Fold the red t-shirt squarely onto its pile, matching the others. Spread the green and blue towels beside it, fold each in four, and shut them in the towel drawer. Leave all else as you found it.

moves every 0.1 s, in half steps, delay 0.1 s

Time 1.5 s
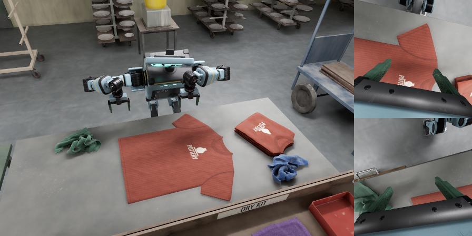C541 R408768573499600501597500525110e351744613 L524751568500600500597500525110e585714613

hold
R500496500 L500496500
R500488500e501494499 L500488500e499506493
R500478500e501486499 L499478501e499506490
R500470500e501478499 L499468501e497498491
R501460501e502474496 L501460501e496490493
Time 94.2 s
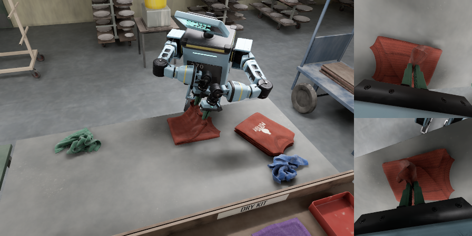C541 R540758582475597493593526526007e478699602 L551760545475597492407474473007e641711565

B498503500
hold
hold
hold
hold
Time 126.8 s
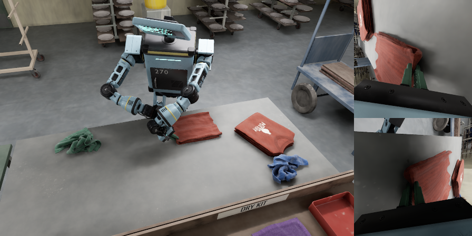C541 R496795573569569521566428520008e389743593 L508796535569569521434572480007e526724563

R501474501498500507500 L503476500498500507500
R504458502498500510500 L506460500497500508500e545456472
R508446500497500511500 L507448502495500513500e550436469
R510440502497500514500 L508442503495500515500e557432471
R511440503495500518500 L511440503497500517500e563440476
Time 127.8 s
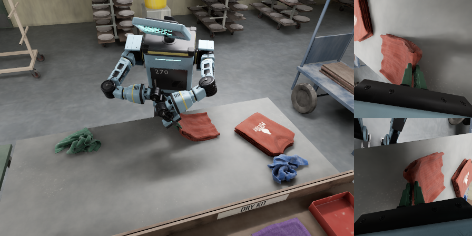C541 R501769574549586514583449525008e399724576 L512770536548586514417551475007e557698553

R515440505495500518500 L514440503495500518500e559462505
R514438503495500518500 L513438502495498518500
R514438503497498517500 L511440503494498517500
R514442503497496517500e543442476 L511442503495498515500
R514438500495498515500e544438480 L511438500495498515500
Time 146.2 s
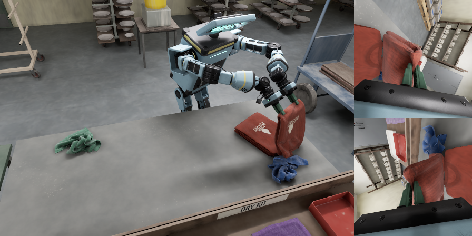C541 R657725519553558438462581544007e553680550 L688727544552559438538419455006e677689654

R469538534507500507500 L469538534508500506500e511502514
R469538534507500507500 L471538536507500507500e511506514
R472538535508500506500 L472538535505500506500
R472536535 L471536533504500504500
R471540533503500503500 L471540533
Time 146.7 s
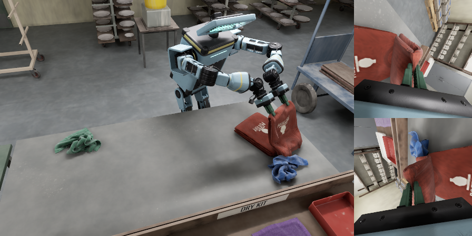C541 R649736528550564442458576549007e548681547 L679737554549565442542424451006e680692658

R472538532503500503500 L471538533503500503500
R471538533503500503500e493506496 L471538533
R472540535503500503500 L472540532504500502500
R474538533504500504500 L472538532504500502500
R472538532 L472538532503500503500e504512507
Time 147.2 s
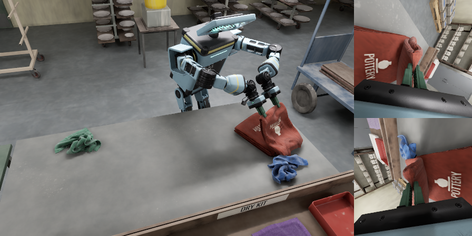C541 R641747537548567444456574551007e546685546 L672748563548567443543426449006e682697661

R472540532504500502500 L474540530503500503500
R475538529503500503500 L477536528503500503500
R481530523503500503500 L479532525503500503500
R487522518 L485522517
R490514510 L491514508501500501500
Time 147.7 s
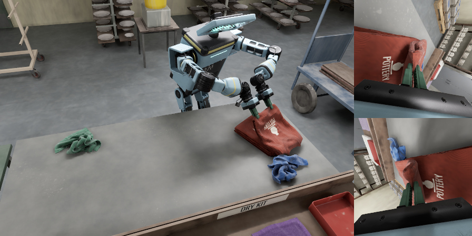C541 R635756544547569445455572553007e545689545 L666757570547569445545427448006e683701663

R496506504 L496506504
L497502503
hold
L500500500
hold
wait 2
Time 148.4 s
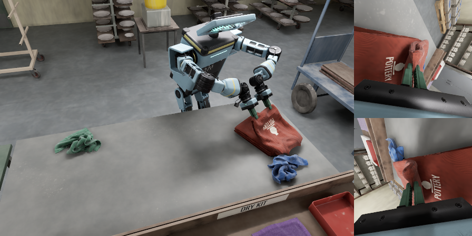C541 R635756545547569445455572553007e545690545 L665758571546569445545428447006e683701663

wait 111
R497502503 L497502503
R494506508 L496506507
R488512514 L491512514
R485516519e500502500 L485516519
R482520522 L482520522
R479522525 L481522523
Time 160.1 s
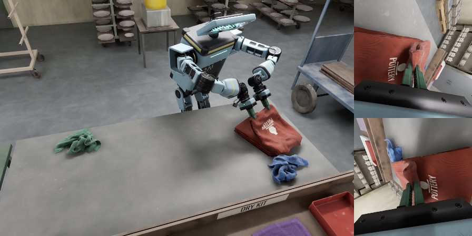C541 R632759548547569445455572552007e545691545 L663760574546569445545428447006e683703664

R478528526 L479526525
R479526525 L479526525e500512500
R481526526 L479526525e499510499
R481528526 L479528525
R482526522 L481526523
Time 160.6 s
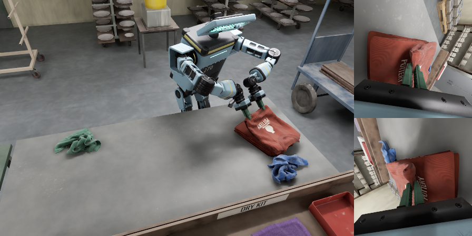C541 R627766555547569445455572552007e545696544 L657767581547569445545428447006e683707665

R479530525 L481530523
R481528523e506516503 L482528522499498499500
R482528522e506516503 L482530522
R484530521499500499500e504522504 L484530521
R484534518e504526504 L485534519500500500500
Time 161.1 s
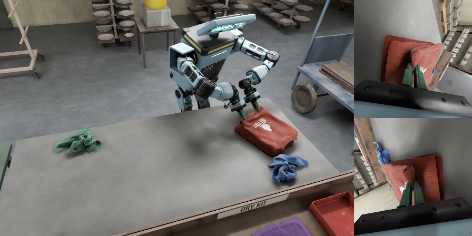C541 R621775561547568444455573552007e546702545 L652776588547569445545427448006e682713665

R487532515e504522504 L488532514
R490530512e504520504 L490530510
R496518507 L494518505
R497514503 L496514504
hold
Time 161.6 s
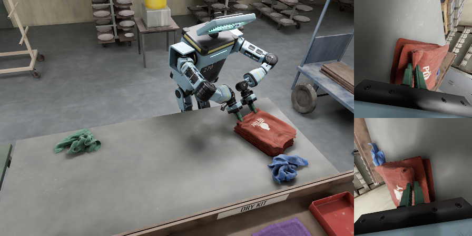C541 R619781564548568444456573551007e547707546 L650783590548568444545427448006e680718665

L499502501
hold
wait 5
R499500501
R496502504 L496502504
R493504507 L493504507
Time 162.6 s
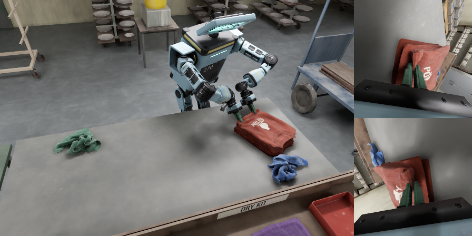C541 R619782564548568444456573552007e547707546 L649783590548568444545427448006e680718665

R494504508 L493504507
R497502506500500500507 L497502506500500500508
R500498500 L501498501
R503496497500500500514 L503496497500500500514
R504494496 L504492493
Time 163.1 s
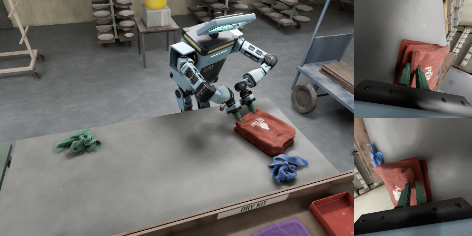C541 R618782565548568444456574551023e547707546 L649783591548568444544427448023e680718665

R503494497500500500506 L503494494500500500506
R497492503 L497492506
R488492514501500501503 L488492514500500500503
R477492528 L478492526
R471492533500500500507e503502500 L469494534500500500507
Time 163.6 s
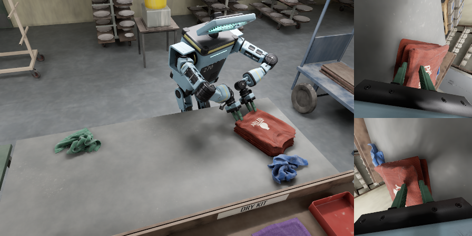C541 R615780569547568444455573552039e547707546 L646781595547568444544427448038e681718666

R477484528e503494500 L475486529
R485474517500500500507e500486497 L485474517500500500507
R494460505e496476496 L494460505e506474495
R499454501500500500507e495470494 L497454503500500500507
R501444499e495464494 L500444500500500500500
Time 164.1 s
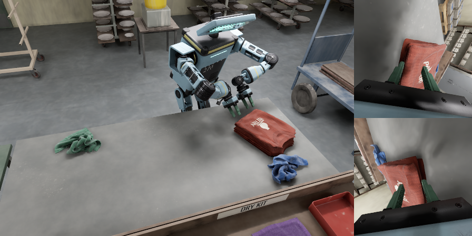C541 R612771572548568444456573552053e546702545 L643773598547568444544426449053e682714665

R500448500500500500507e493464496 L501446501503500500507
R500450500504500504500 L501450499506500503500
R502448496510500507507 L503448497508500509506
R502454493512500510500 L506454497512500510500
R505452487512500510506 L511452495512500510507
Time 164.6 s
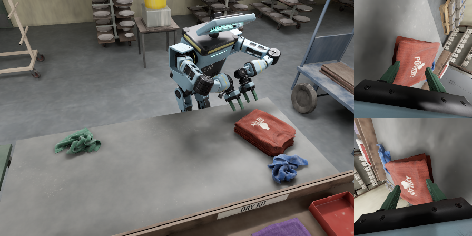C541 R612757571544574449452568556067e542691544 L643759598544574448548432444066e684705667

R508454482514500512500 L517454492514500512500
R508458479512500513506 L519456491514500512505
R509460475511500512500 L522458488512500510500
R511462471512500510505 L526460487512500510506
R511462468512502510500 L529460484512500510500
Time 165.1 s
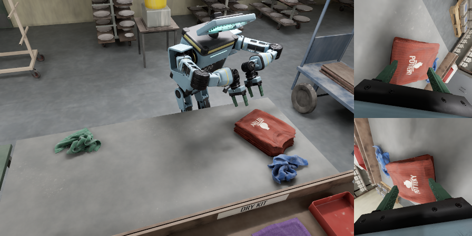C541 R615745565535585460445553564084e536683543 L650745595535585459555447436084e686696670

R512464466511500509505 L530464483512500510505
R514466465511500509500 L533466483510500510500
R514468465511500509505 L533468483510500510505
R512472464510500510500e497482503 L535468481511500509500
R514474459508500509504 L533470480511500509504
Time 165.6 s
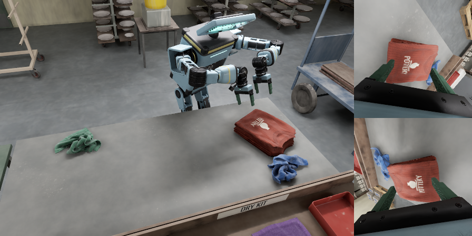C541 R618737556527591468441542569094e533678543 L658737590527591468559458431094e687691672

R514476462507500507500 L532476481510500507500e496482493
R512480469508500506500 L529478484507498504500e496482496
R508486479505500506500 L520484489504498504500
R505494487503500503500 L513490493503500503500
hold
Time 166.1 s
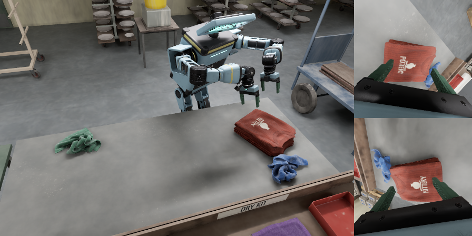C541 R620732549522594474438534571098e534676543 L664732586522594474561466429098e686688670

R500498497
hold
hold
B500500499
B501498494
B502496485
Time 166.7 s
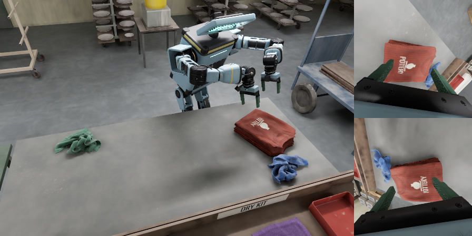C541 R620732549523594474439534571098e533676543 L664732586522594474561466428098e686688669

B503494475
B505492464
B506489455
B507487446
B508486439
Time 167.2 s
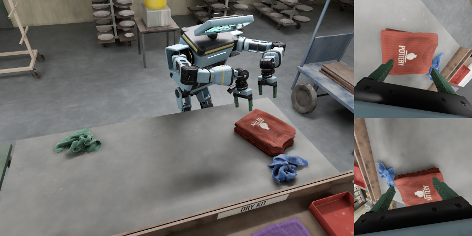C541 R602732537519594471448535578098e512676543 L651732568519594471551466421098e682688645

B509484432
B509483428
B510482424
B510481422
B510481421
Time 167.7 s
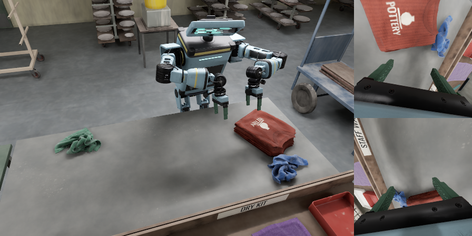C541 R560732520511594467471535589098e474676550 L615732537510594467528466410098e665688601

B509482423
B509482425
B509483429
B508485435
B507487442
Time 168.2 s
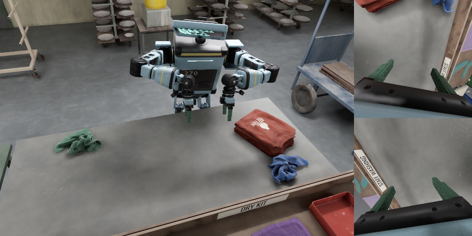C541 R512732514501594465498535594098e439677567 L570732515501594466502466406098e637688564

B507488450
B506490457
B504492467
B503495477
B502498488
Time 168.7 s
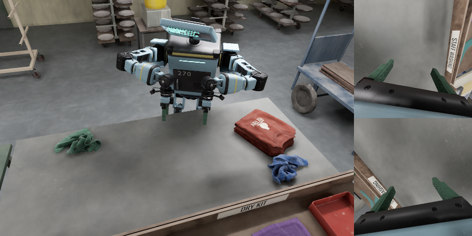C541 R484732518495594466514534593098e423677580 L540732509495594466485466407098e618688547

hold
hold
hold
hold
hold
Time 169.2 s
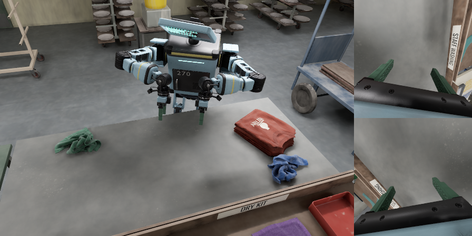C541 R483732518495594466515534593098e423676581 L540732509494594466485466407098e618688547

hold
hold
L506502497499496501500
R497500500500502497500 L514506495498492504497
R496502501499506496500 L527512488497488506500
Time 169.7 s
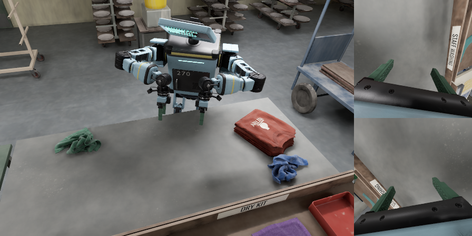C541 R483732518495594466516534593098e423677581 L541733508494594465488465407095e619688547

R494502503499508496497 L539516483495482510496
R491502503500510494500 L550520477493474513500
R490502501500512492497 L557522476494472514497
R490504501500512492500 L559524475494472514500
R491504503499512493500 L559524475492470515496
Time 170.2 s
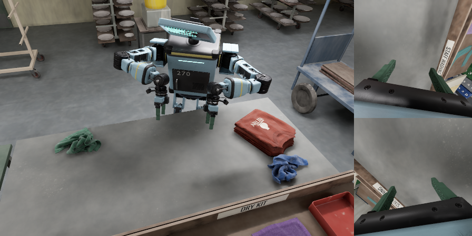C541 R481733519498594466527534590093e420678583 L555738502492591459513460409088e632694552

R491502503499512493500 L559524475491470514500
R489502502499512493496 L559522475491470514496e543512525
R489502502500512492500 L559522475492470515500
R490502501502510493500 L560522474494472514496
R490502501500510494500 L560522474493472513500
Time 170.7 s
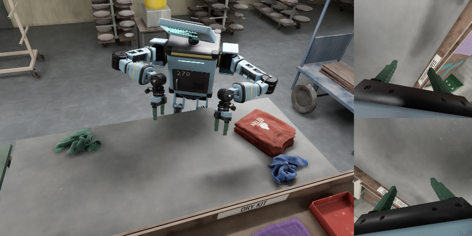C541 R478733519500594465539532587089e417680585 L571744495493586450544458421076e643699559

R491504503499512493496 L560524474491470514496
R491502503500512492500 L559524475492470515500
R490502501500512492500 L560522476494470514497
R490502501499512493500 L560522476493470513500
R490504501499512493496 L559524475491470514496
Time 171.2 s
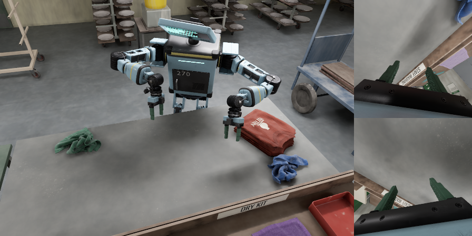C541 R475734520503593464550529581085e414681587 L587751488497582443569460440069e651703566

R490502501499512493500 L560524474492472515500e521506522
R489502502499512493500 L562524475492472515496
R490502504499510493500 L560522476491470514500
R491504503500510492496 L559524478493470513496
R490502501500512492500 L562522475493470513500
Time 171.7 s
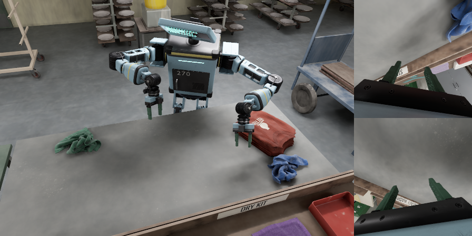C541 R472735521506593463562525574077e411683590 L606758481504577437589468468057e656706571

R490502501499512493500e493496510 L562522475492472515497
R490502501499512493500 L562524475492472515500
R490502501499512493496 L560522476491470514496
R490506501500512492500 L559524478493470513500
R490502501500510492500 L560522476494470514496
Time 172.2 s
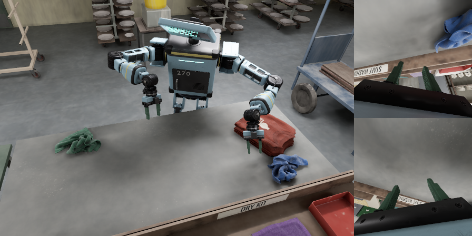C541 R470736521508592462571522567073e408684593 L621764475511574434598479493050e658709574

R490502501499510493500 L562522475492472515500
R489502502499512493495 L562524478491472514496e499506499
R491502503500512494500 L562524478493470513500
R491502503500512494500 L560522476493470513500
R490502501499510493500 L553522478493474513500
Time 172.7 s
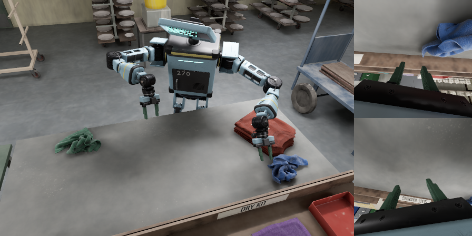C541 R467736521510591460579517559068e406685595 L638770468520572433597493522042e657712573

R492502500499508493500 L547518483494478511496
R496502501500506494500 L531512490496484507500
R496500501 L519506493497490506500
R497500500500502500500
hold
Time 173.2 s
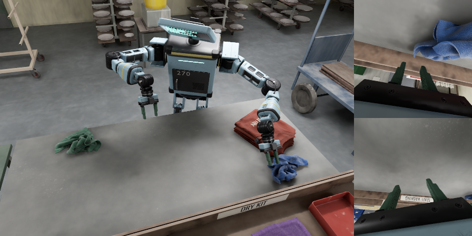C541 R466736521511591459583514554068e404686597 L645773465524571434594500535038e655714573

L500502500
hold
hold
L502502496
L503506492500498500496
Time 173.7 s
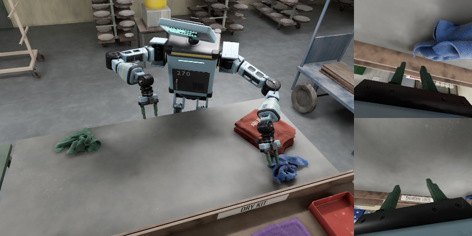C541 R466736522511591459583515554068e404686597 L646774465524571434594500535038e655714572

L503514486500494500500
L505522479500492500496
R500500500 L506528475500490500500
L508532473500488500497
L508534473499490499500
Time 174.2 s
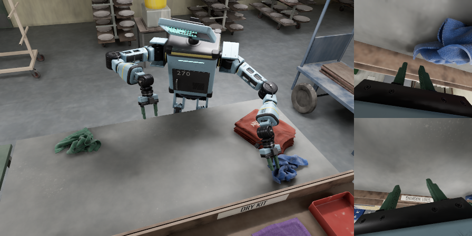C541 R466736522511591459583515555068e404686597 L647780459529571436591500542027e648719566

L508536476499492499500
L508538479500494500500
L508538482
L508536485
L509530489
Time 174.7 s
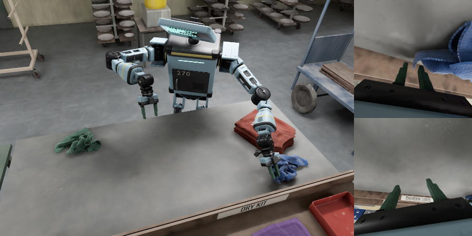C541 R466736522511591459583515554068e404686597 L649790453532571437589500546027e636724560

L506522492
L503512494
L501506499
L500502500
hold
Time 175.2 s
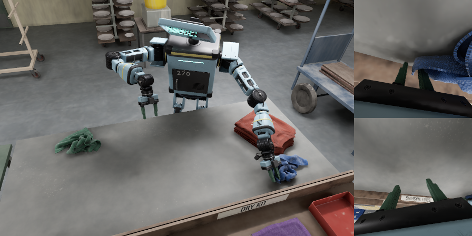C541 R466736522511591459583515555068e404686597 L650794452532571437589500546027e632726559

hold
L500498500500500500486
hold
hold
hold
L500500500500500500487
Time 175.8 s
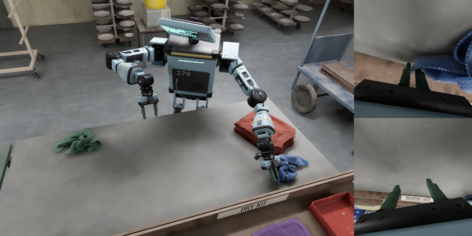C541 R466736522511591459583515555068e404686597 L650794452532571437589500546013e632726559

hold
hold
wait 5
L500492500
L501480501499502499500
L500460503e534476510
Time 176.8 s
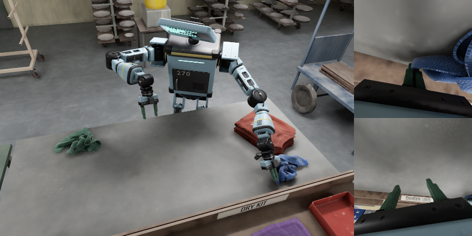C541 R466736521511591459583515555068e404686597 L650791452532570437589500545003e634725559

L497444503497502497500e541468511
L496432504496502498500e543466517
L496424504496504498500e543466520
L496416504496504498500e539464518
L494418505494506497500e533468518
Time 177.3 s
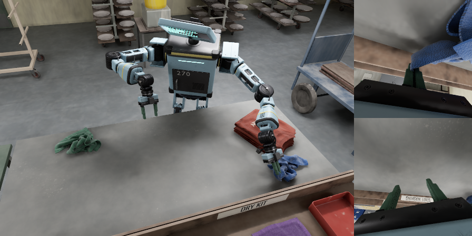C541 R466736522511591459583515555068e404686597 L650775453532568434590500543003e646716564

L491418503493508498500e531468518
L489418502493508498500
L484422504493508496500
L483416502492508497500
L482420501493508498500
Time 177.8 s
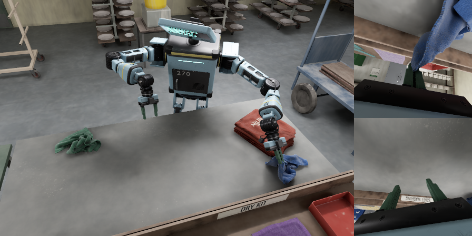C541 R466736521511591459583515555068e404686597 L646752454529562427593500537003e653708568

L480420502492508497500
L476420501492508497500
L476420501493510496500e508472506
L476420501494510497500e507470504
L474420502493508498500
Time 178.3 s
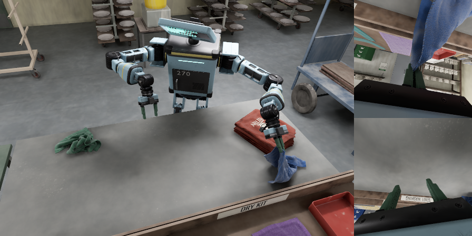C541 R466736522511591459583515554068e404686597 L641730455525556421595500530003e656702570

L472422502492508497500
L473420501492508497500
L472422499492508500500
L466424499492508500500
L465424498492508497500e492476491
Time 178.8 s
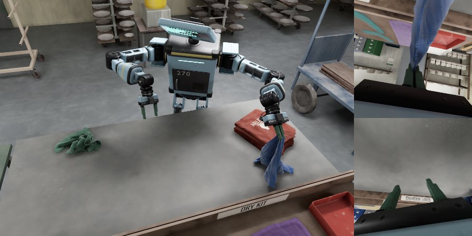C541 R466736522511591459583515555068e404686597 L633708455520549415597500523003e655697569

L462424497492508497500e489474488
L460426499492508500500e488476487
L460426499492506500500
L460426499490506498500
L458428499492508497500
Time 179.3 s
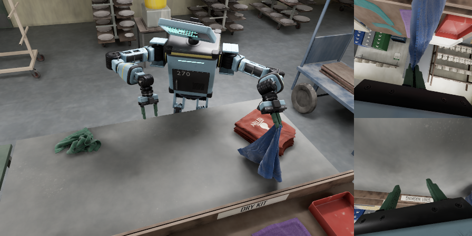C541 R466736522511591459583515555068e404686597 L622688455515542411599501517003e651690566

L453430500493508498500
L453428500492508500500
L452432501490508498500
L450434506492508500500e479470489
L447436508494508500500
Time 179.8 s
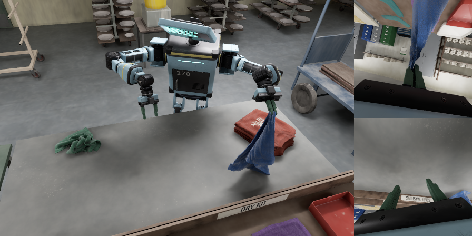C541 R466736522511591459583515554068e404686597 L609669455509535407600500510003e645684561

L446436512494510500500
L443446515496510498500
L441444519494510500500
L438446525496510501500
L440448526497510500500
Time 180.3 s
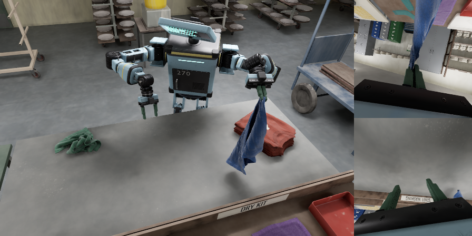C541 R466736521511591459583515555068e404686597 L592651460500530405600500500003e638677558

L438448528496508498500e473468492
L438454528494508500500e475468494
L441462528496508501500
L451466524497508500500
L466478516497506500500
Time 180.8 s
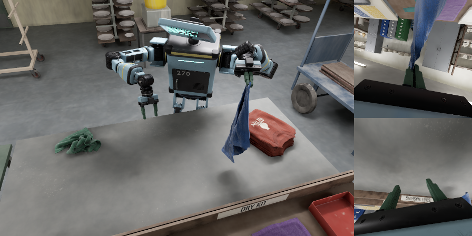C541 R466736522511591459583515554068e404686597 L576639467493527404600500493003e631670556

L480486511
L490494504500502500500
hold
L500500500
hold
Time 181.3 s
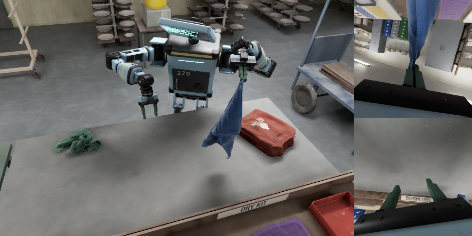C541 R466736522511591459583515555068e404686597 L574637469492526404600500492003e630669556

hold
hold
hold
hold
hold
